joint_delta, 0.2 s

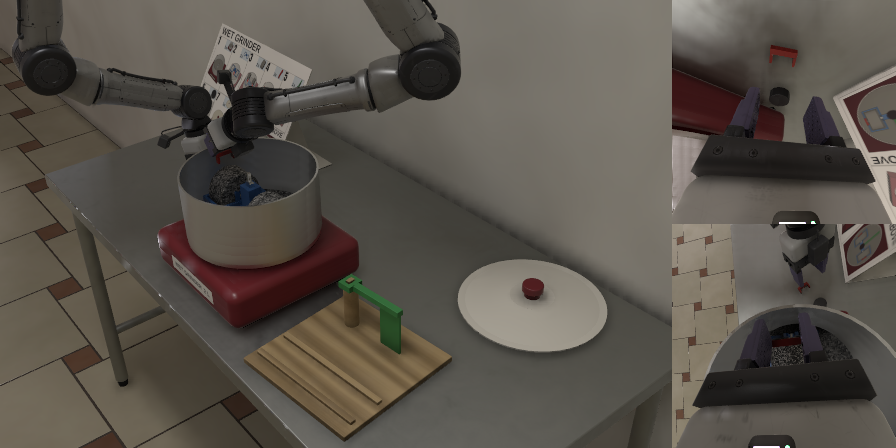R joints 21 31 -113 113 -38 -48 -111, 126 15 259, 36 68 -64, 88 -47 0, 36. L joints -6 16 -34 79 27 -59 111, 264 138 90, -3 -26 -97, 100 -4 -1, 56. Torso joints 651. Base. Camera -1054 -811 987, 75 37 -55, 42 -91 -4

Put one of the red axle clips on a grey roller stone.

R500500500500500500500464 L499476500448445538523500 B500500500
